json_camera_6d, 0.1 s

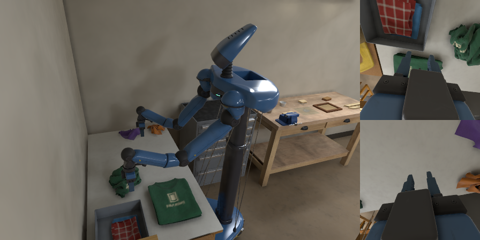R -325 120 1982, -3 88 48, -24 -47 85, 35. L -281 379 1325, -3 88 47, -31 -46 83, 45. Base. Camera 1206, 3 -88 -48
{"right": {"position": [-0.325, 0.120, 1.982], "rotation": [-0.970, 0.092, -0.225, -0.242, -0.474, 0.847], "gripper": 0.035}, "left": {"position": [-0.281, 0.379, 1.325], "rotation": [-0.949, 0.122, -0.290, -0.313, -0.457, 0.832], "gripper": 0.045}, "base": [0.000, 0.000, 0.000]}

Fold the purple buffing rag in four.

{"right": {"position": [-0.325, 0.120, 1.981], "rotation": [-0.970, 0.092, -0.225, -0.242, -0.474, 0.847], "gripper": 0.035}, "left": {"position": [-0.281, 0.380, 1.325], "rotation": [-0.949, 0.122, -0.290, -0.313, -0.457, 0.832], "gripper": 0.045}, "base": [-0.002, -0.050, -0.001]}
